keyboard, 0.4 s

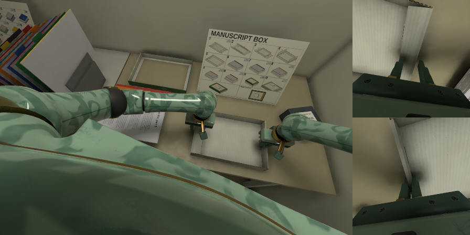R 393 658 195, 1 100 0, -98 1 21, 6. L 95 630 264, 1 100 -1, -98 1 20, 37. Base. Camera 1477, 0 89 45, 100 0 0

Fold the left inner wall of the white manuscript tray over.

R> x6 L> d4 f7 s1 x1
